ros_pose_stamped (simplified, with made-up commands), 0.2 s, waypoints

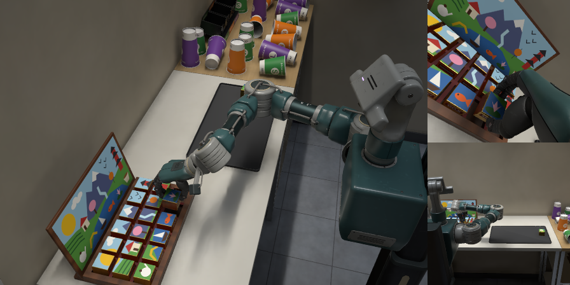R 569 31 94, 10 -8 -99, 100 2 10, 42, tips 15 18 124, 24 74 126, 6 74 126, -10 43 56, -22 42 51. Base. Camera 236 817 1032, 19 -73 -66, -97 -26 0
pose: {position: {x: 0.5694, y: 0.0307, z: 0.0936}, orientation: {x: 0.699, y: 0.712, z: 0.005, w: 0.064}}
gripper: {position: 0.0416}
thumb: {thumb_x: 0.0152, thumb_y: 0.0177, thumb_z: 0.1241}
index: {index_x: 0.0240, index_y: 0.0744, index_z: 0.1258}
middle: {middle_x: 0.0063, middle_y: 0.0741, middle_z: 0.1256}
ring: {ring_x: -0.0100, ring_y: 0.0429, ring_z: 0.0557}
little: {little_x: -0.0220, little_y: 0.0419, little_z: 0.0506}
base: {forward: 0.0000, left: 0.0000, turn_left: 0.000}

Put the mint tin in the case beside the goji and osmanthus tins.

pose: {position: {x: 0.5687, y: 0.0300, z: 0.0759}, orientation: {x: 0.695, y: 0.716, z: 0.009, w: 0.066}}
gripper: {position: 0.0268}
thumb: {thumb_x: 0.0158, thumb_y: 0.0291, thumb_z: 0.1225}
index: {index_x: 0.0236, index_y: 0.0691, index_z: 0.1251}
middle: {middle_x: 0.0061, middle_y: 0.0675, middle_z: 0.1240}
ring: {ring_x: -0.0102, ring_y: 0.0432, ring_z: 0.0556}
little: {little_x: -0.0212, little_y: 0.0410, little_z: 0.0510}
